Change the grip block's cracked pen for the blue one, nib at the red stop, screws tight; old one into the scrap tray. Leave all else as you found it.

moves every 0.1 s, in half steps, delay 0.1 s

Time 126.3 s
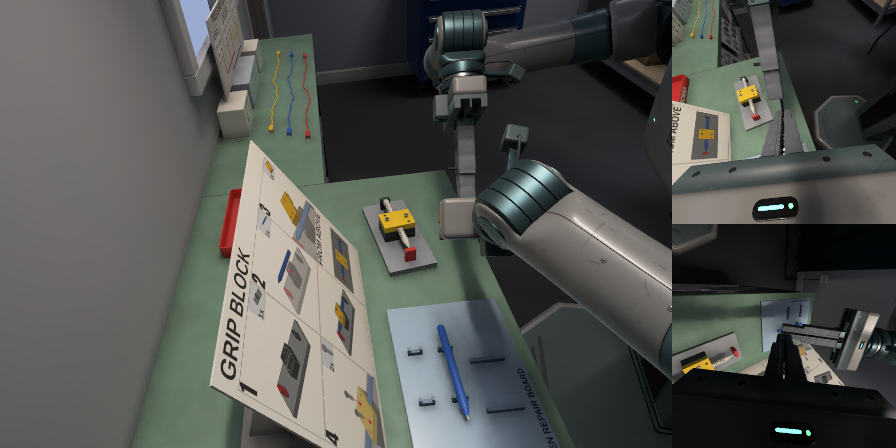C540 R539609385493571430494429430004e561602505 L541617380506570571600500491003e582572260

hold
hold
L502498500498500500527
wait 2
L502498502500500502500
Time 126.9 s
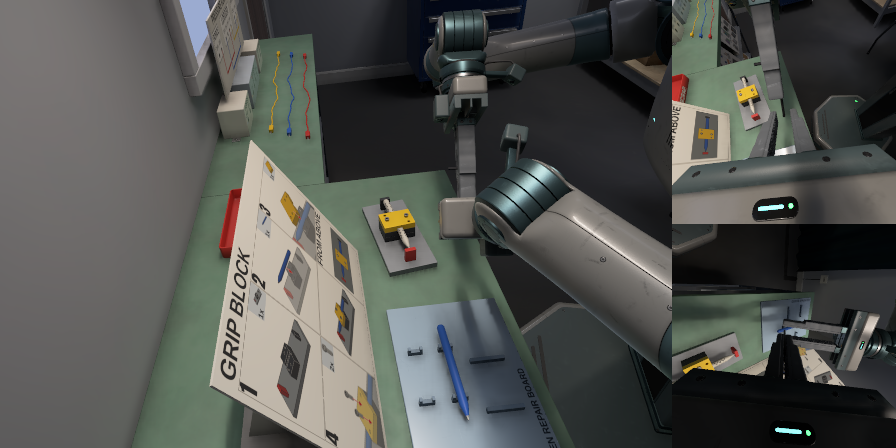C540 R539609385493571430494429429003e561602505 L541617380507571570600500491030e581572260

L502486490
L499466467
L497456445492498499500
L497460433478494496500
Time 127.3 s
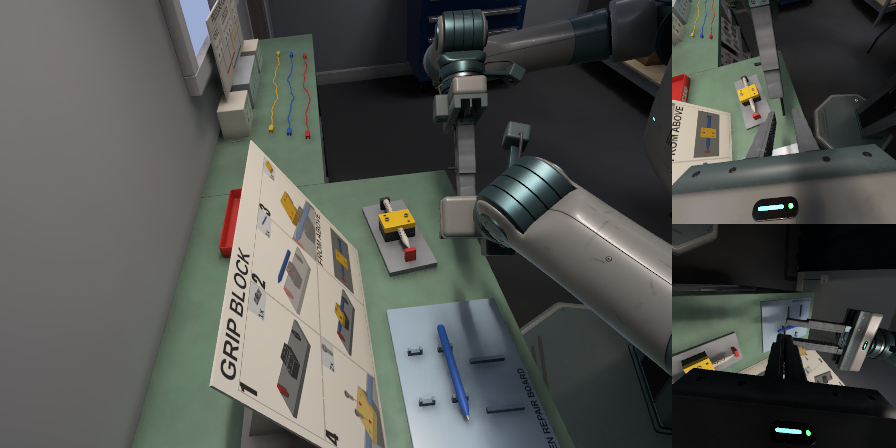C540 R539609385493571430494430429003e561602505 L540615378506571570600500491030e583571259

R496500510505504495500 L497480431464490496500
R486504526516512487500 L495502432450486494500
R475508542530520479500 L495520434442484494500
R465510553539530474500 L495526434438482496500e451468528
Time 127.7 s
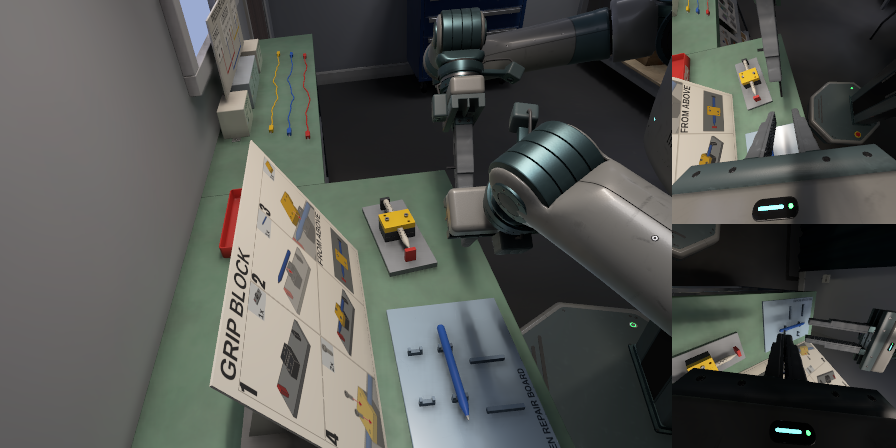C540 R538609387494573432490432427003e560600505 L540611366505582557600497496030e585569259

R460512560545536473500 L495526434438480498540e448462534
R459512566549540474500 L497522433437478500540
R458510568551542476500 L496518439441480502540
R458508568552542480500 L495514446449482504516
